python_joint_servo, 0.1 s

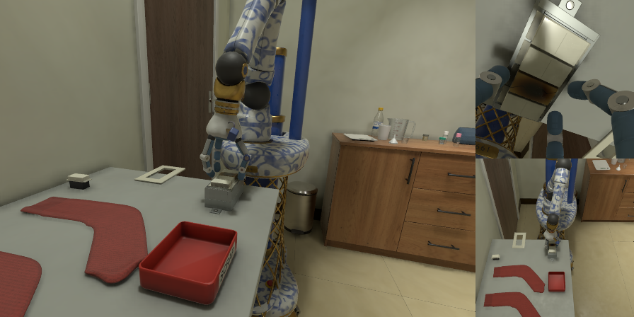R joints -37 21 -36 130 12 33 79, 403 6 72, 1 -10 -100, 7 -99 10, 56, tips 0 -59 146, 21 12 147, -21 12 146. Torso joints 505. Base. Camera 947 236 264, -92 -30 -26, -32 94 4
arm.servo_j([-0.644, 0.369, -0.624, 2.265, 0.211, 0.579, 1.376])
arm.gripper.move(0.056)
arm.move_thumb(0.000, -0.059, 0.146)
arm.move_index(0.021, 0.012, 0.147)
arm.move_middle(-0.021, 0.012, 0.146)
torso.move(0.505)
base.move(0.000, 0.000, 0.000)

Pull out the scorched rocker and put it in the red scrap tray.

arm.gripper.move(0.051)
arm.move_index(0.017, 0.010, 0.147)
arm.move_middle(-0.017, 0.009, 0.146)
